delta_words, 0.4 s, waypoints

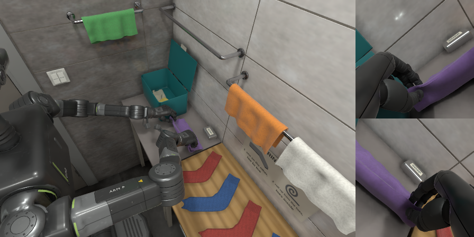R 54 857 628, 18 97 14, 75 -23 62, 3, tips 17 40 123, 22 58 125, 4 58 125, -12 52 122, -28 54 109. L -30 857 793, 47 87 18, -81 50 -30, 2, tips 16 -40 123, 22 -58 126, 4 -56 125, -13 -52 122, -28 -53 109. Base. Camera 1755, 0 73 69, 100 0 0

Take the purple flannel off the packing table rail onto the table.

R left 22 down 18 near 11 tipaway 0 close 2t500515494i499489496m500495498r500500500l500500500 L left 22 down 18 near 11 tipaway 0 close 2t501483493i499513495m500504498r500500500l500500500
